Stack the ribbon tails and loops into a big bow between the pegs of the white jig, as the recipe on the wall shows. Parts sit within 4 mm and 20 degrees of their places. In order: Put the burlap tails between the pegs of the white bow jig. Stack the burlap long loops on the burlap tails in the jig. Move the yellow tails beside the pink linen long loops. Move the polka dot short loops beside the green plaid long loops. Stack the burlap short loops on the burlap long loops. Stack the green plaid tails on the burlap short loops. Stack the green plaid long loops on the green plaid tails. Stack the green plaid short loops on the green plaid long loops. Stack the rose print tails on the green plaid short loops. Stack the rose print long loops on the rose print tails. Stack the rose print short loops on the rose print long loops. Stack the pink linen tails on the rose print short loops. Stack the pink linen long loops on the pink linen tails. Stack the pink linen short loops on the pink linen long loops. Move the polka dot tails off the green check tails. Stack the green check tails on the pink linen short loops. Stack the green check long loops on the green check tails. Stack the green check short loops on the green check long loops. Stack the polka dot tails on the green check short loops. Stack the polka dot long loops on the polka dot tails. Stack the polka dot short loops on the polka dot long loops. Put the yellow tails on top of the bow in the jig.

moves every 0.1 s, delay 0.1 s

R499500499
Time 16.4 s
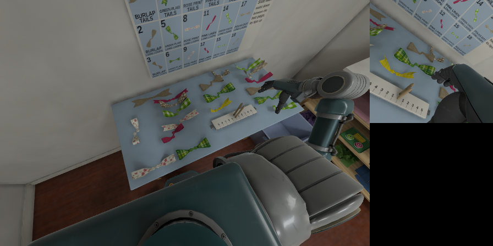C565 R592612328499600499466501594096t515488623i521606624m504606625r487607622l472604602e592612242 E480565

E502490
E506469
E510446
E511436
E509448
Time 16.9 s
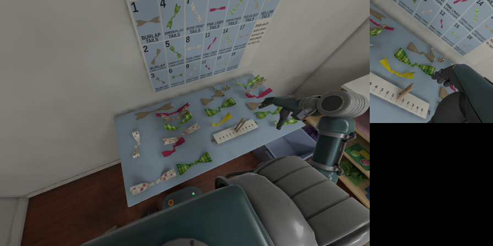C557 R595615323499600499468501595096t515488623i521606624m504606625r487607622l472604602e592615237 E481557

hold
hold
hold
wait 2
R499499500
hold
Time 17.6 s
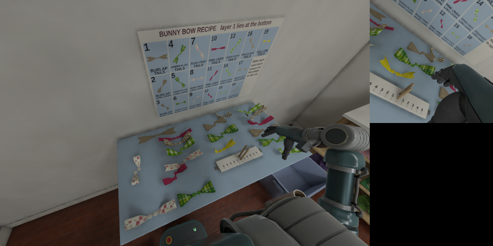C549 R597618319499600499471501596096t515488623i521606624m504606625r487607622l472604602e593618233 E483549

Rm500497500
Ri498500500m500480498r500487501l500497502
Ri496500500m501453483r500460494l502476507
Ri495500500m502445459r502439468l506444494
Rm502462455r503450451l507440465
Ri498500500m501486468r502477458l504464454
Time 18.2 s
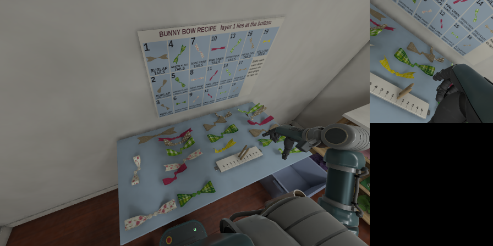C549 R597618319499600499471501596075t515488623i517605624m505550596r488551603l476560604e593618233 E483549

Rl501492468
Rm500499496r500500494l500501486
Rr500500498
R498499500r500500498l501500498
R495499502r500500498l500500499
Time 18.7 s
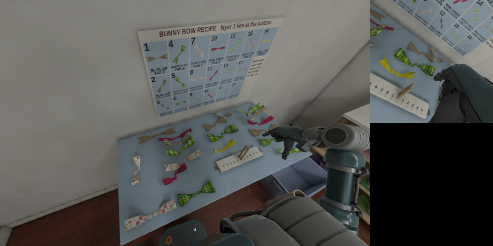C549 R597618319499600499471501596072t515488623i515605624m506543574r490540570l478539561e593618233 E483549

R490497507501498501500r500500498l500500499
R484495512502497503500r500500498
R479493517502497503500r500500498e499502518
R473491521502496504500r500500498e499502523
R467488524503495504500e500500526
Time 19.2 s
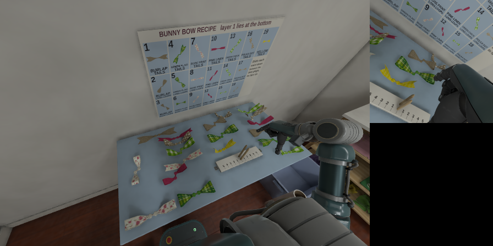C549 R590616325496600501467497594072t515488623i515605624m506543574r490540567l478539560e593618237 E483549

R463484525503494505500e500499529
R459481526503493505500e499497533
R455478526503492505500e499495536
R452475524504492505500e499493538
R451472522504492504500e499490539
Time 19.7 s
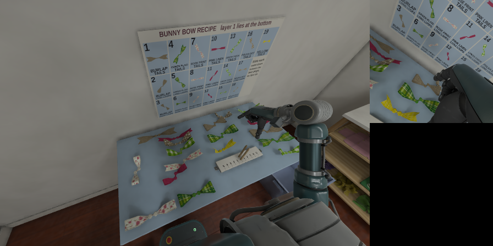C549 R569607338487599505456490589072t515488623i515606624m506543574r490540567l478539560e593617253 E483549

R450470519503492503500e499486540
R450468516502492502500
R451467512502492502500
R453467508502493501500e500477537
R456469505502494500500e501473534
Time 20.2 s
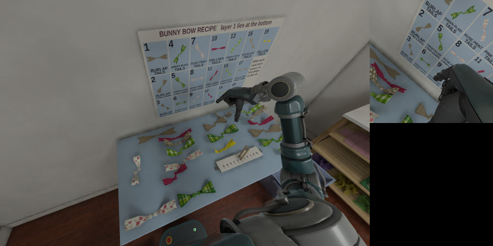C549 R544591347483598506444485582072t515488623i515606624m506543574r490540567l478539560e593608275 E483549

R460471502501496498500e503470531
R465473499501497498500e502468528
R470475498500499497500e505466524
R475478497500500496500e505465521
R480481496499502496500e507464516
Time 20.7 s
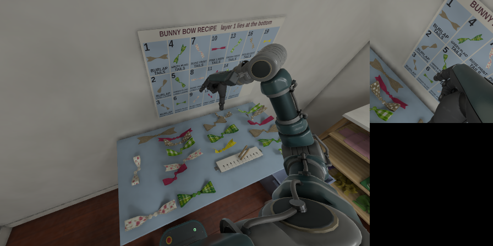C549 R526578349488599506440488579072t515488623i515606624m506543574r490540567l478539560e594592291 E483549

R485484495499503496500e508465511
R491486496499505496500e509466507
R495488497499506497500e510468503
R499490497499507497500e510470500
R502492497499508497500e511473497
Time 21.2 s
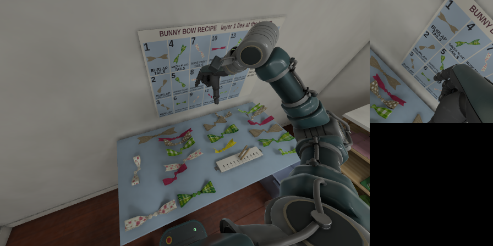C549 R521571348496600504446494584072t515488623i515606624m506543574r490540567l478539560e597573298 E483549

R504494498499508498500e510474495
R506495499498509499500e511477493
R507496499498509499500e511480492
R508496498499508499500e509482492
R507497498499507499500e509487492
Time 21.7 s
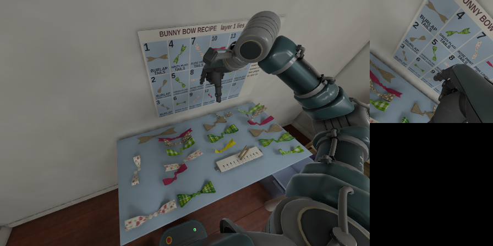C549 R525569348499600502460498592072t515488623i515606624m506543574r490540567l478539560e602560296 E483549

R507497498499506500500e506488493
R506498499499506500500e507492493
R505499499500505500500e505493494
R503499498500503500500e504495495
R502499498500502500500e503497496
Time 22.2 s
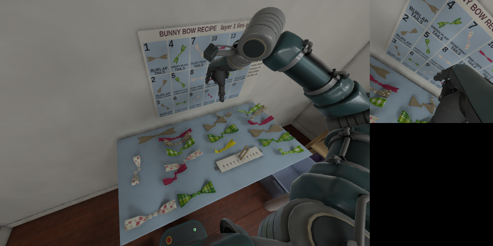C549 R529568348500600500470500595072t515488623i515606624m506543574r490540567l478539560e604554294 E483549

hold
hold
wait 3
R498498497
R498498496
hold
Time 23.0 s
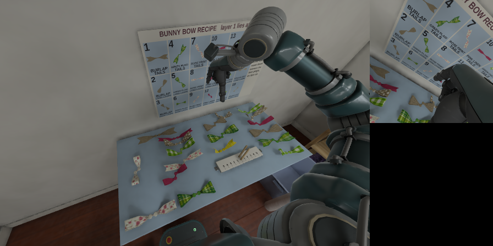C549 R529568347500600500471500596072t515488623i515606624m506543574r490540567l478539560e605554293 E483549

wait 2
R499501499
R499504499e501504499
R499509498e501510498
R499514498e501516498
R499519498e503519497
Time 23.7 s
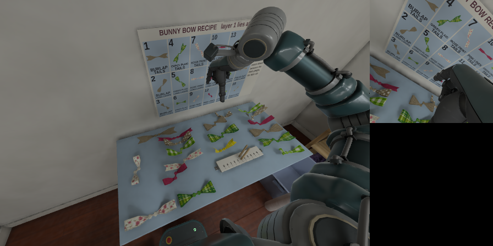C549 R529568347500600500471500596072t515488623i515606624m506543574r490540567l478539560e605553293 E483549

R499524498e503520497
R499525498e502522497
R499524498e502524498
R499522498e501524499
R499523499e501524499
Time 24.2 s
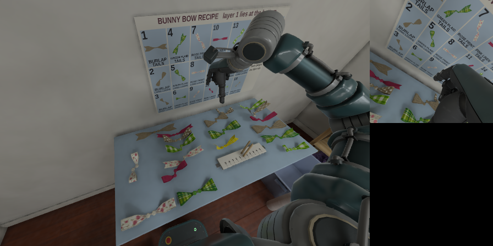C549 R529569347500600500471500596072t515488623i515606624m506543574r490540567l478539560e605554292 E483549

R499522499e501524499
R499522498e501523499
R499523498e501524498
R499524498e501524498
R499521498e501522499
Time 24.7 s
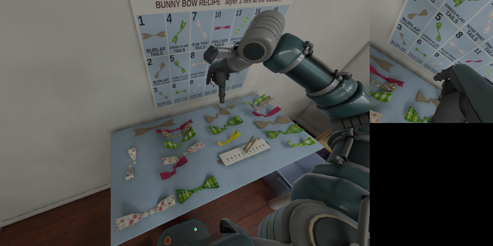C549 R529569347500600500471500596072t515488623i515606624m506543574r490540567l478539560e606554292 E483549

R499520498e501522499
R499523499e501523499
R499523499e501524499
R499522499e501524499
R499523498e501524498
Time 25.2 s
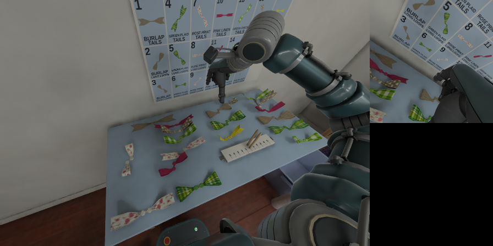C549 R529569347500600500471500596072t515488623i515606624m506543574r490540567l478539560e606554293 E483549

R499522498e501522498
R499519498e502519498
R499518498e501519498
R499518498e501519499
R499517499e500520500
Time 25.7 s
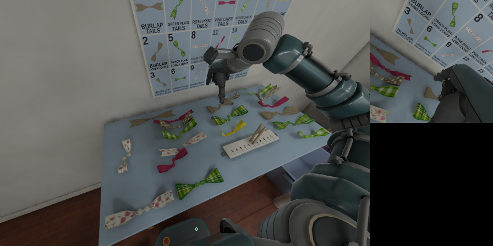C549 R529569347500600500471500596072t515488623i515606624m506543574r490540567l478539560e606554293 E483549

R499514499e499519501
R499509499e500514500
hold
hold
hold
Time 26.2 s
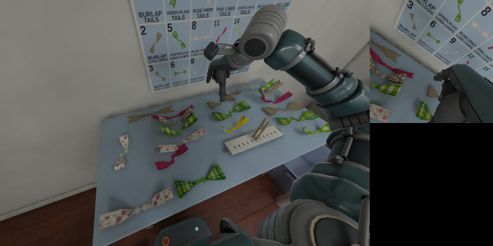C549 R529567347500600500471500596072t515488623i515606624m506543574r490540567l478539560e605553293 E483549

hold
R493505502t500502501i500498501
R485511506t500507501i500493501
R475518512t500512501i500488501
R468523516499500501500t500514501i500489500
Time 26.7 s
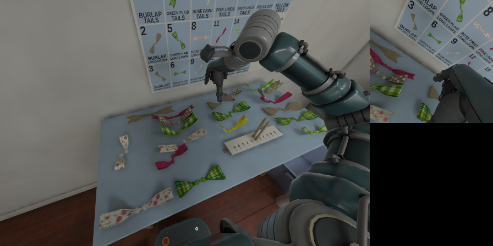C549 R527570349500600500471500596068t515490623i515602625m506543574r490540567l478539560e603554296 E483549

R460529520499499502500i500493498
R455533523499499503500i500492490
R453535524499499504500t500501497i500488482
R452535525499499504500t500505493i501489485
R452535525500499504500t500510485i501490492
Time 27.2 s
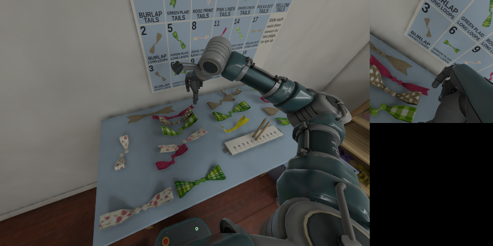C549 R506585360496600497470501595043t515504624i515582616m506543574r490540567l478539560e589561308 E483549

R452535525500499504500t500510484i501490498
R453535524499499504500t501510488i501495499e464516515
R453535524499499505500t501510495i500496500
R453535525499499505500t500505500i500499500
R452536525499499504500t500503499i501492498m500500498r500501498l501500499
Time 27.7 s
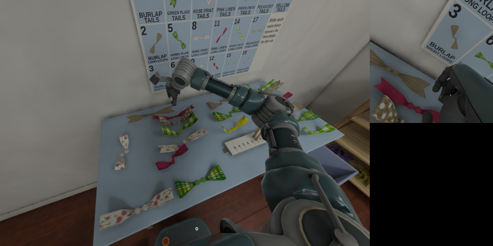C549 R482604373489599495467501595022t516520607i517570607m506543574r490540567l478539560e569570318 E483549

R452535525500499503500t500498500i500499500m500501500r500501500l501500500
R454535523500499503500t501503499
R461530520t501508498i501495498m500500499r500500499l500500499
R470525515500500502500t500501500i500501500m500500501r500499500l499500500
R482519508t500500501m500500501l500500501
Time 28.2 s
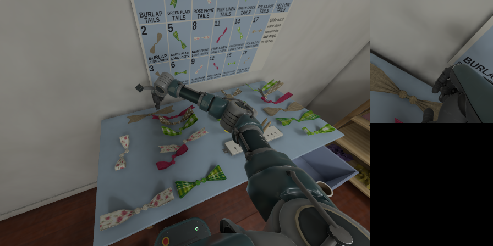C549 R459622386485599493465502594015t517525606i517566607m506544574r490540566l479539559e545578321 E483549

R492515503t500498501m500500501r500500501l500500501
R498508501501500500500
hold
R500499499
hold
